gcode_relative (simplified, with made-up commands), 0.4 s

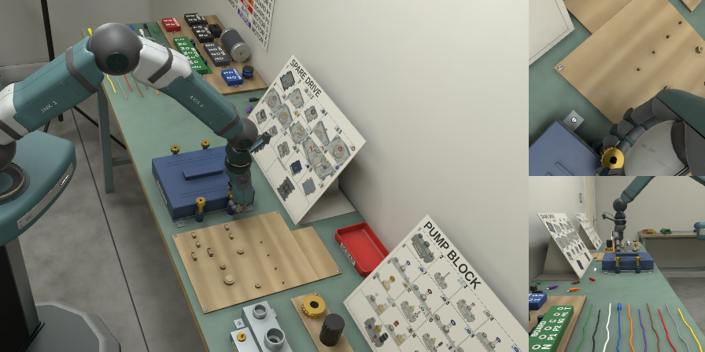R 499 331 62, -41 44 -80, 54 -59 -60, 21, tips 15 29 124, 23 64 125, 6 66 125. Base. Camera 782 -706 1109, -15 73 -67, 94 30 12

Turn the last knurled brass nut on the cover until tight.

G91 G1 X0.1 Y-0.8 Z0.0 A-0.2 B0.0 C-8.1 S4.7
M100 (thumb) 0.5 5.1 -1.2
M100 (index) 0.3 -3.0 -0.5
M100 (middle) -0.9 -3.9 -1.0
